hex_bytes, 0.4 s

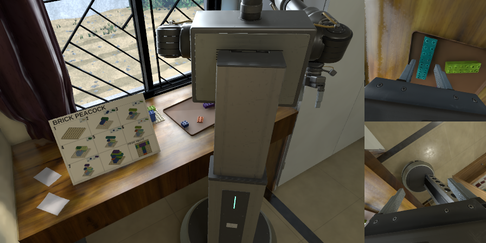R 538 707 990, -6 94 -35, 23 -32 -92, 110. L 146 868 1415, 0 100 0, 59 0 -81, 48. Base. Camera 924, -3 63 78, 100 5 0

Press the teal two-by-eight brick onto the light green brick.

80080080080080080000080D8029428007FF81F90E800800800
